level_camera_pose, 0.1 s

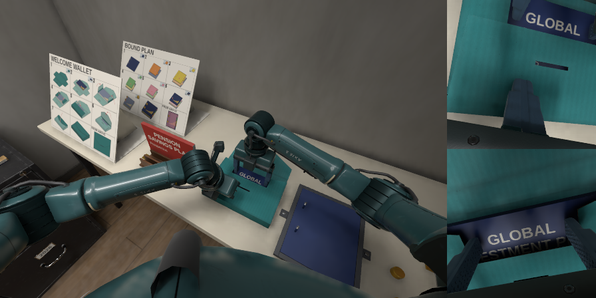R 92 521 387, 0 100 0, 87 0 -49, 96. L 13 509 325, 33 89 31, 84 -12 -53, 0. Base. Head -10 46. Camera 551, 0 72 70, 100 0 0
R523630347500600500587500451096 L503627331533589531584488447000 B500500500 E500500

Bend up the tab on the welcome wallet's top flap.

R524626349500600502587501451056 L503629331532590530584487447000
